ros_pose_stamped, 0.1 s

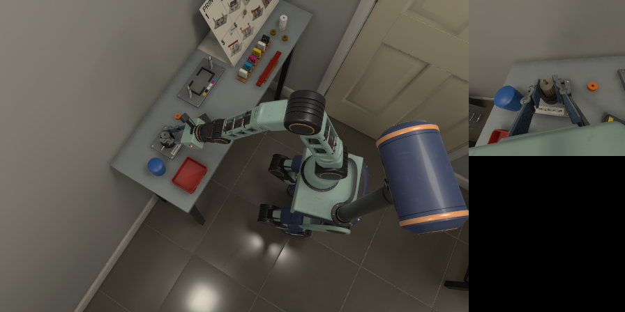R 634 24 82, 81 3 -59, 3 -100 -1, 29. Base. Camera 265 400 1252, 8 -30 -95, -96 -27 0
pose: {position: {x: 0.6338, y: 0.0238, z: 0.0824}, orientation: {x: -0.891, y: -0.014, z: -0.454, w: 0.011}}
gripper: {position: 0.0289}
base: {forward: 0.0000, left: 0.0000, turn_left: 0.000}

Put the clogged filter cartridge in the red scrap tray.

pose: {position: {x: 0.6337, y: 0.0234, z: 0.0825}, orientation: {x: -0.891, y: -0.013, z: -0.454, w: 0.011}}
gripper: {position: 0.0227}
base: {forward: -0.0001, left: -0.0002, turn_left: 0.000}
